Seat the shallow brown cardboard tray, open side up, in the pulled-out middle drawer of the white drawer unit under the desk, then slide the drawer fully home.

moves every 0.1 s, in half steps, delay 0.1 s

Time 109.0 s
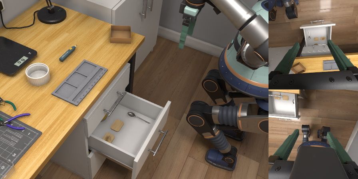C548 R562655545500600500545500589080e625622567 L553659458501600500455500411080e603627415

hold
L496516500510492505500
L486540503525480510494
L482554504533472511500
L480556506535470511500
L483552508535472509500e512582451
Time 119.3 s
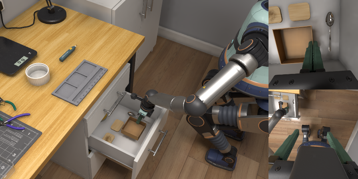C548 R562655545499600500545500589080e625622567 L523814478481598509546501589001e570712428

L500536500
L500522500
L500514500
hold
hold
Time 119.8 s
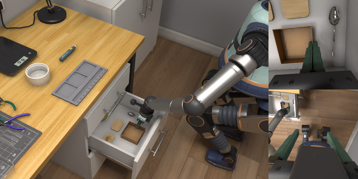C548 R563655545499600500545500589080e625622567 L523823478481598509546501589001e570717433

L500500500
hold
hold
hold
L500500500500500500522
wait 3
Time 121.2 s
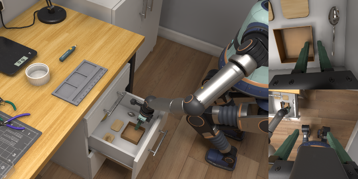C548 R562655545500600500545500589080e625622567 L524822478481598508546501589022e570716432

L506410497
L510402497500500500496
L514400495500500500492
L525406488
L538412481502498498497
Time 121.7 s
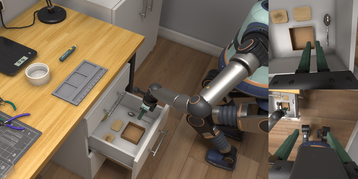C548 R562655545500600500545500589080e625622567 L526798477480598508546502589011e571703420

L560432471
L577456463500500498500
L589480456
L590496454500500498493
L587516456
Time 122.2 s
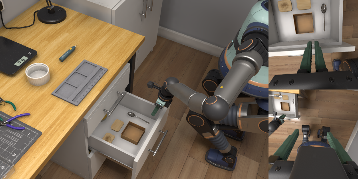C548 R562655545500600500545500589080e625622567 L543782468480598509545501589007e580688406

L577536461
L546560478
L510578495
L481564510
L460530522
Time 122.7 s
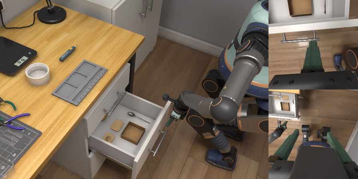C548 R562655545500600500545500589080e625622567 L557796461481598509545501589000e583690405

L446510527505500506500
L438502529507500511500e483516516
L421500539510500521500e482520520
L402498549513500529500
L398498549515500531500
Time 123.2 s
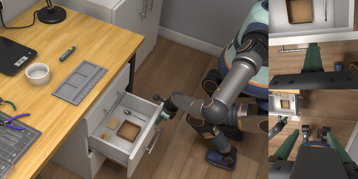C548 R562655545500600500545500589080e625622567 L541798469471595514545500589000e578697410

L400496549515500529500
L402496549515500529500
L404496549515500529500
L417494543512502525500e502552528
L437494534510502519500e524564520
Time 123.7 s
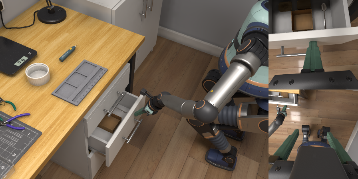C548 R562655545499600500545500589080e625622567 L517798481449582525545500589000e576706417

L450500524507500515500e538572521
L452502520505498514500e531564529
L450500520505498508500e507540534
L454500520502500504500e487518533
L463498517
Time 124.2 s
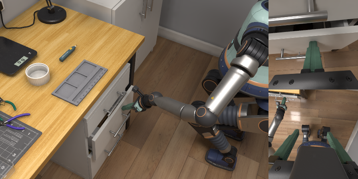C548 R562655545499600500545500589080e625622567 L502798489439573531545500589000e581721424

L477498510
L493500507
hold
hold
hold
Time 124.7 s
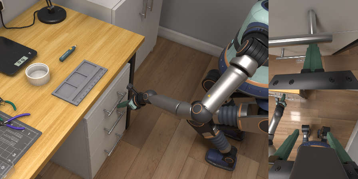C548 R562655545500600500545500589080e625622567 L496798492438572531545500589000e578722428

hold
L521494488500500500510
L546486476500500500537
L565476468e553496445
L573468465500500500540e578508445
L569464466500500500540e582506453
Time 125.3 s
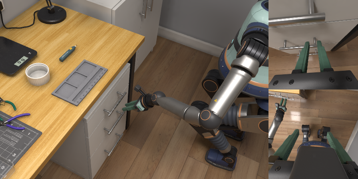C548 R562655545500600500545500589080e625622567 L509793485438572531545500589030e590722417

L561464469500500500540e571498462
L546470476500500500540e554494471
L533478483500500500532e536496481
L517488490e521498490
Le506500497
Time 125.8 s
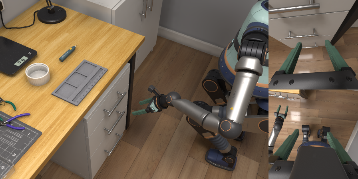C548 R562655545500600500545500589080e625622567 L520785479438572531545500589070e602720410

hold
L500502500
hold
hold
hold
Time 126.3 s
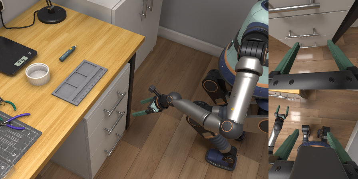C548 R562655545500600500545500589080e625622567 L520785479438572531545500589080e603720410

hold
hold
hold
hold
hold
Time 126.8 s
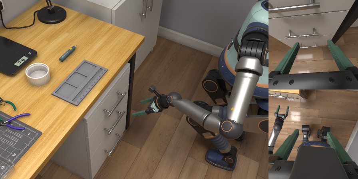C548 R562655545500600500545500589080e625622567 L521786479438572531545500589080e603720410

done
